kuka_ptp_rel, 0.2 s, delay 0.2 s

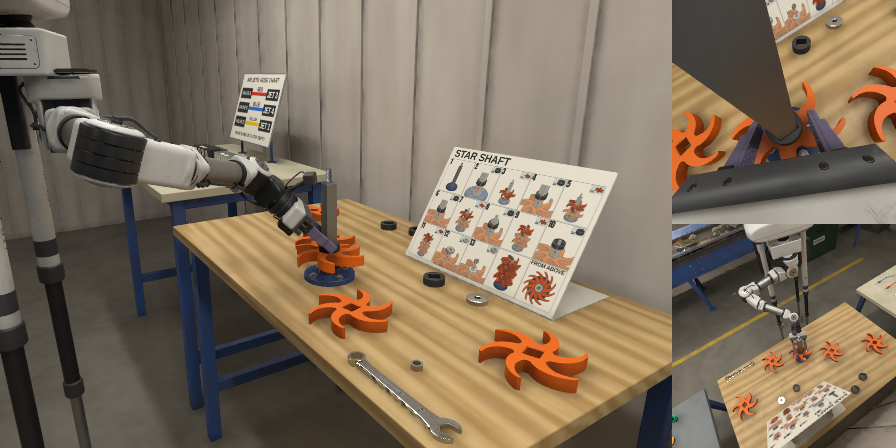R joints 77 90 -109 129 -150 60 81, 749 -106 84, 72 -11 -69, -14 -99 0, 63. Torso joints 628. Base. Camera 471 -1142 446, 26 92 -29, 96 -28 0

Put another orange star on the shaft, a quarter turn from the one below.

PTP_REL {A1 0.63, A2 0.35, A3 0.28, A4 1.15, A5 0.22, A6 0.44, A7 0.13}
GRIP(66.4)
